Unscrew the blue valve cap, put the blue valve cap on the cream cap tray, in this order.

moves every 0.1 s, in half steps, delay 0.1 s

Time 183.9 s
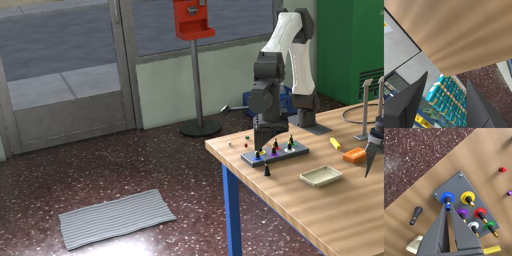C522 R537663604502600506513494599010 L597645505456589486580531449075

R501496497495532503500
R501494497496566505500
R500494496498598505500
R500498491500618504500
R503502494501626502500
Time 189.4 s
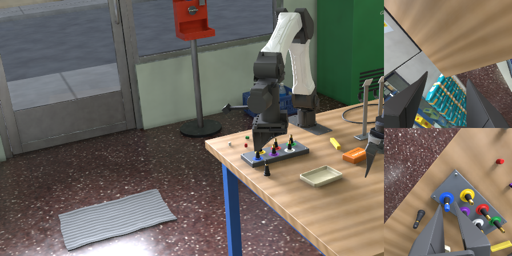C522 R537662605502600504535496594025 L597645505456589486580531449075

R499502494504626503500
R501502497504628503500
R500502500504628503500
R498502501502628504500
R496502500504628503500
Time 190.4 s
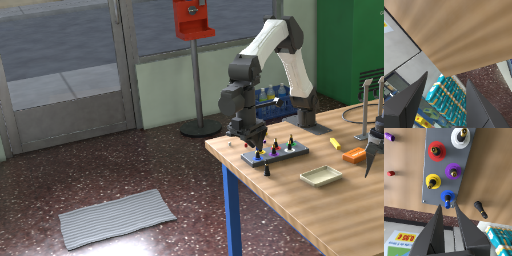C522 R537662603501600502558501418025 L597645505456589486580531449075

R503500505505628504500
R499494503501630506500
R496492500500628509500
R496494500500626509500
R496496500501614506500
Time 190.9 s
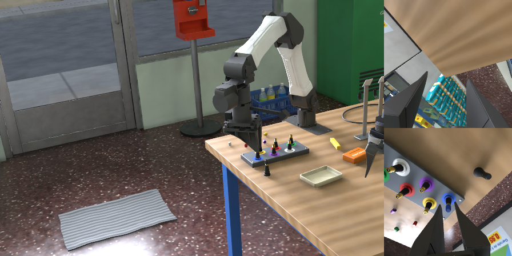C522 R537663603503600504451505413025 L597645505456589486580531449075

R495496503500594504483
R495496503500556504500
hold
R499496503499506503500
R499496503499498503500
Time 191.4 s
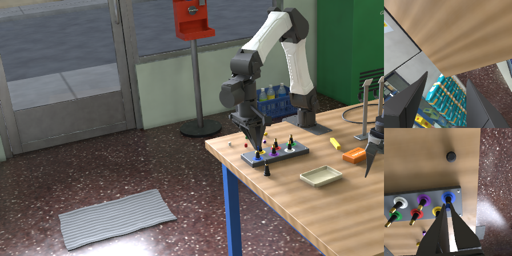C522 R537663603502600504408504460010 L597645505456589486580531449075

R498496501498468501497
R500496500497432499500
R500496500499400498500
R497496499498382496500
R496496502498372496500
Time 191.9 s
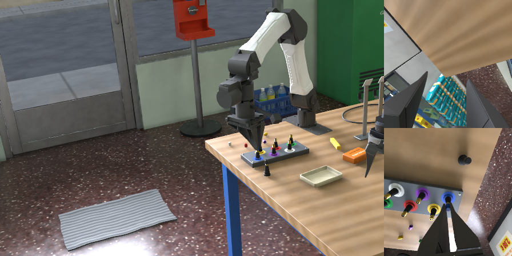C522 R537663603501600503431503428009 L597645505456589486580531449075

R495496503498372496500
R492496502499372498500
R492496502499372498500
R492496502497370499500
R489496501497370499500
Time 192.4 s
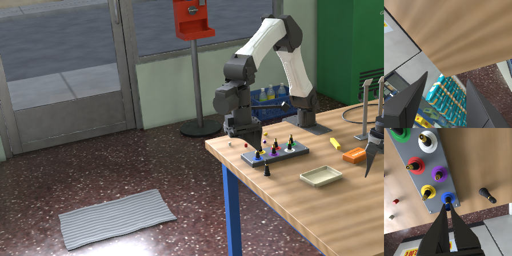C522 R538662604503600503544501410009 L597645505456589486580531449075

R489498501498372501500
R491496500498370501500
R491496500498370501500
R491494500497370499500
R493492499496370500500
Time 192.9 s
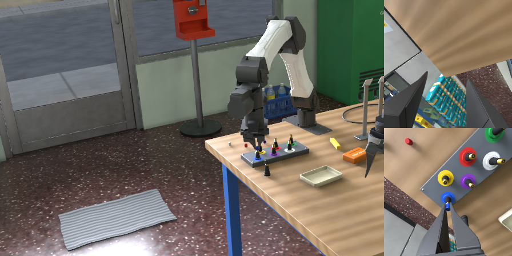C522 R538662604503600504600497500009 L597645505456589486580531449075

R493488499496370500500
R495486498494370501500
R496486497494372501500
R496484497494384501500
R498484496496406500500
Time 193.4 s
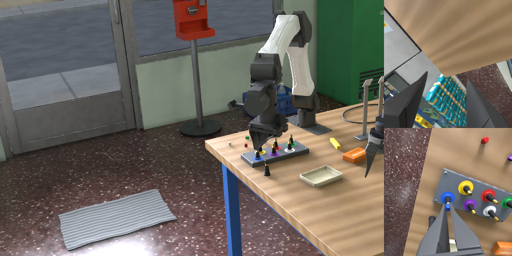C522 R537662604503600504545495589009 L597645505456589486580531449075

R501484497496442502500
hold
R499482498495494503500
hold
hold
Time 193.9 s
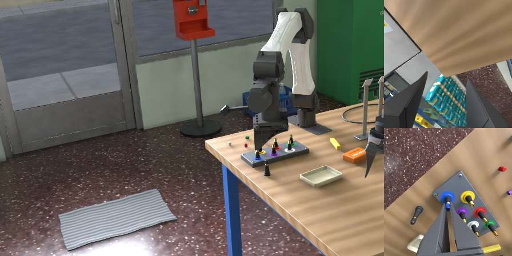C522 R537662604503600505514494599009 L597645505456589486580531449075

R501492497495496503516
R500498500495502503500
R500500500496532505500
R501492497497566506500
R498492496498598505500
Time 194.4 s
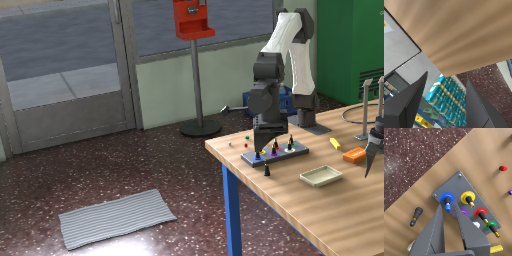C522 R537663605502600505520495598025 L597645505456589486580531449075

R498496492500616504500
R501502493502626504500
R503502494504628503500
R499502498504628503500
R497500499504630503500
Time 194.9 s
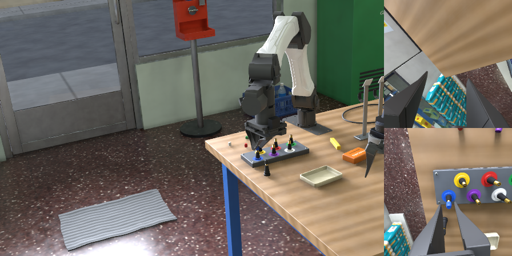C522 R537662604501600503593498538025 L597645505456589486580531449075

R498500501502632504500
R497502499502632504500
R497504499504630503500
R496504500504630503500
R497502499504632503500
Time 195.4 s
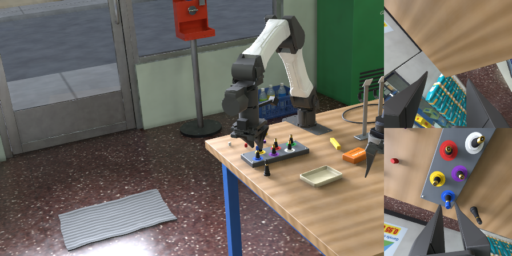C522 R537661604501600502575501433025 L597645505456589486580531449075

R499502503504630503500
R500500504503628505500
R499494503501630506500
R496492500500628509500
R496494500500628509500
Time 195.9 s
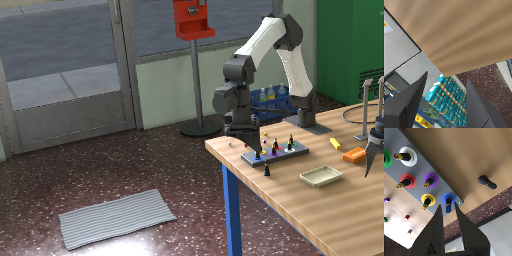C522 R538663603503600504472505404025 L597645505456589486580531449075

R496496502501616506500
R496496505500594504483
R495496503500556504500
hold
hold
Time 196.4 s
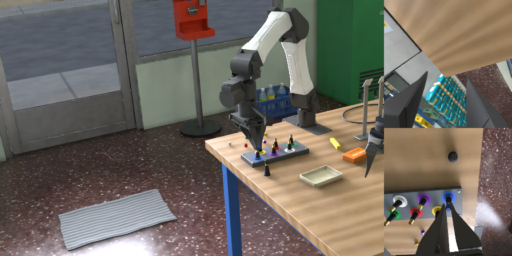C522 R537663603502600503409503459010 L597645505456589486580531449075

R501496502498498501500
R501496502498468501497
R501494502497432499506
R501494502498400496500
R500496500500382496500
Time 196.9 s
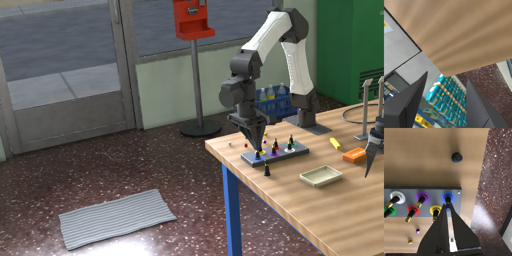C522 R537663603501600503425503434009 L597645505456589486580531449075

R498496501499376494500
R495496503497374495500
R495496503498372496500
R492496502499372498500
R492496502499370498500
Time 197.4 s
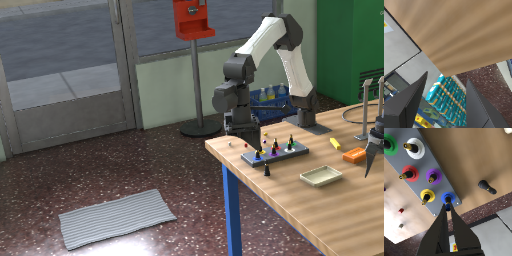C522 R538662603503600502512502401009 L597645505456589486580531449075

R490496503498372501500
R489496501498372501500
R489496501499370498500
R491494500499370498500
R491492500498370501500
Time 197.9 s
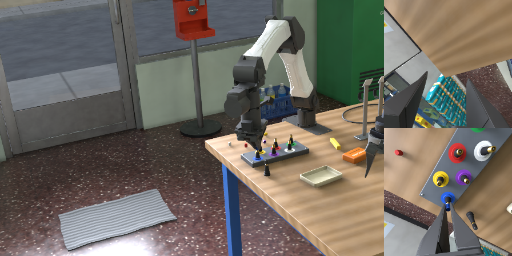C522 R538662604504600503598497478009 L597645505456589486580531449075

R493490499496370500500
R493486499496370500500
R495484498494368501500
R495484498494372501500
R496482497494386501500
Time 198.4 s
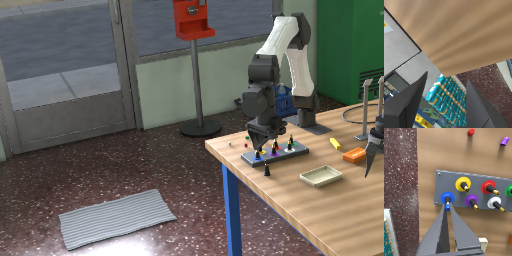C522 R537662604504600505571494571009 L597645505456589486580531449075

R497482499494406501500
R499482498495444503500
hold
R500480500496494502500
hold
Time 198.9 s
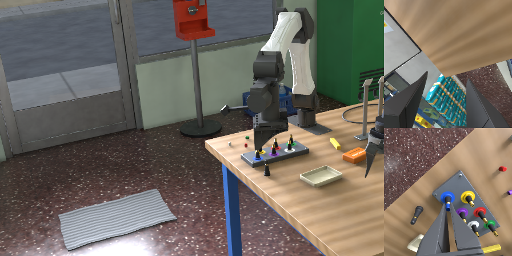C522 R537662604503600505513495599009 L597645505456589486580531449075

R501480497
R501482497496498505516
R499488498
R500498500496504502500
R502500499497532504500
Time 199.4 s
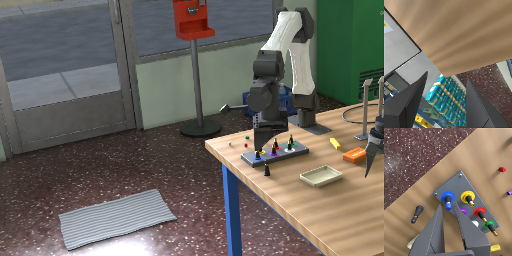C522 R536662604502600504513495599025 L597645505456589486580531449075

R502498499498566505500
R499498498500598504500
R496500493502616504500
R499502494502626504500
R500502496502628504500
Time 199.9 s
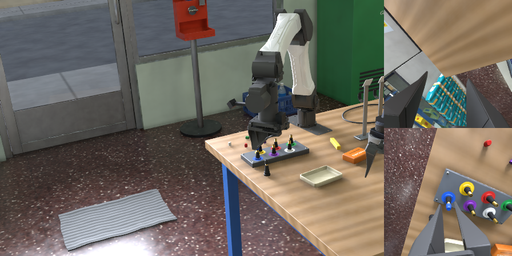C522 R537661604501600503576497565025 L597645505456589486580531449075

R500500500504628503500
R498500501504630503500
R497502499504630503500
R497502499504628503500
R497502499504630503500
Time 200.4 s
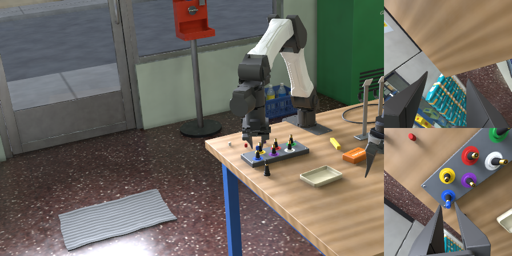C522 R537661604501600502592500461025 L597645505456589486580531449075

R498502501504630503500
R498504501504630503500
R500502504504630503500
R500498504503630505500
R496492502501630506500
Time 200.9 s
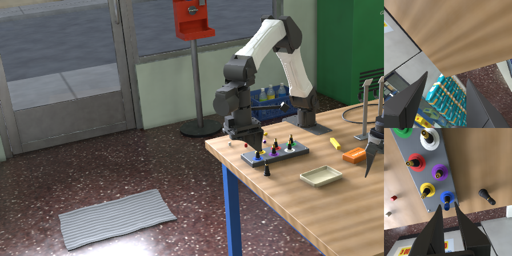C522 R537663603503600504516503401025 L597645505456589486580531449075

R496492500500630509500
R496494500502626508500
R496496502501614506500
R495496503501594506483
R496496505500558504500
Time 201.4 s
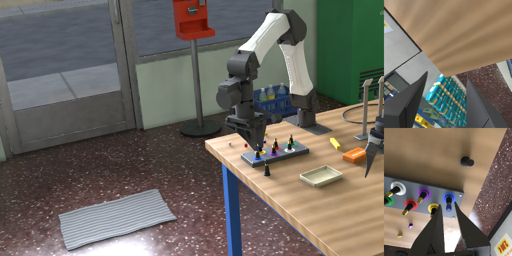C522 R537662603503600504421504439025 L597645505456589486580531449075

hold
hold
R501496502499496503500
R501496502498468501497
R499496503497434499500
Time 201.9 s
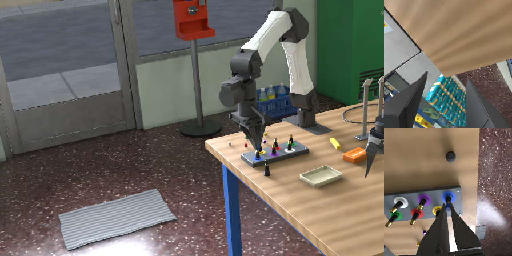C522 R537662603502600504409504460010 L597645505456589486580531449075

R500496500499400498500
R498496501499380498500
R497496504498374496500
R496496505498372496500
R493496504501372497500
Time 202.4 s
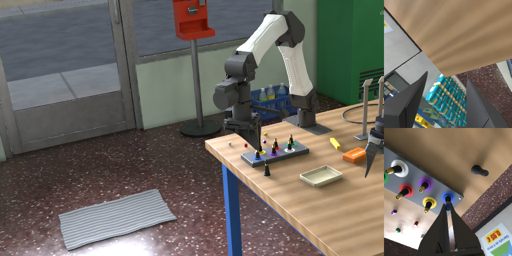C522 R538662603502600502468503405009 L597645505456589486580531449075

R493498504502370499500
R493498504499370498500
R493498504499370498500
R492498502500372500500
R492498502500370500500
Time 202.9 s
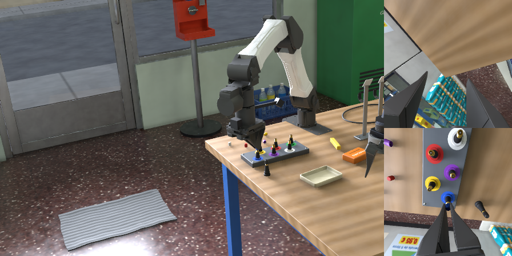C522 R538662604503600502579499438009 L597645505456589486580531449075

R492496502499370498500
R492494502497370499500
R492490502496370500500
R494488501496370500500
R494488501496372500500
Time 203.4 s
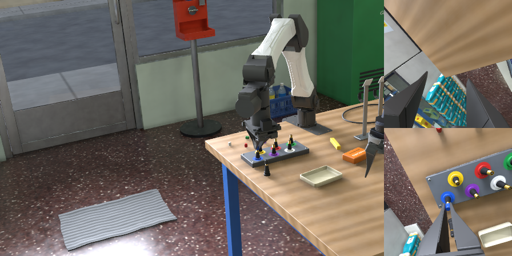C522 R537662604504600504590495544009 L597645505456589486580531449075

R496486500496374500500
R497484499494386501500
R497484499494406501500
R499484498496442502500
hold
